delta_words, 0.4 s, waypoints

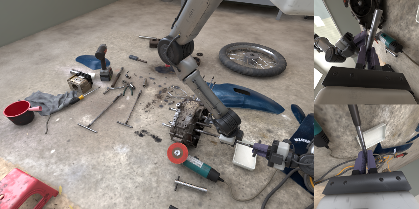R 329 660 487, 41 89 18, 45 -37 82, 9. L 407 642 432, -79 25 56, -3 89 -45, 10. Base. Camera 839, 0 68 74, 100 0 0

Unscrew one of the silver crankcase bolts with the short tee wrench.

R down 3 near 1 tipaway 0 close 9 L up 1 tipaway 33 ccw 10 tipright 23 open 20 B500500500
